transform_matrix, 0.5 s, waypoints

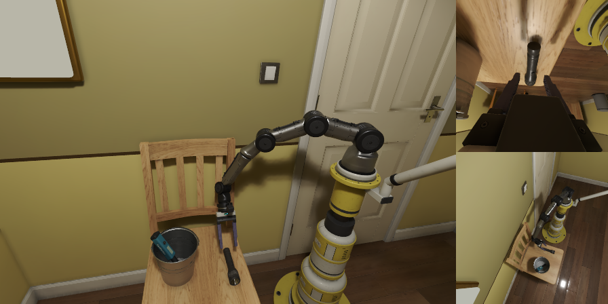R 472 -50 537, 0 59 -81, -100 -1 0, 51. Camera 648 648 1320, -20 -88 -44, -98 21 3
matrix: 0.004 -1.000 -0.004 0.472 -0.809 -0.006 0.588 -0.050 -0.588 0.001 -0.809 0.537; gripper: 0.051

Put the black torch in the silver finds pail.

matrix: 0.002 -1.000 -0.004 0.472 -0.808 -0.003 0.589 -0.049 -0.589 0.002 -0.808 0.502
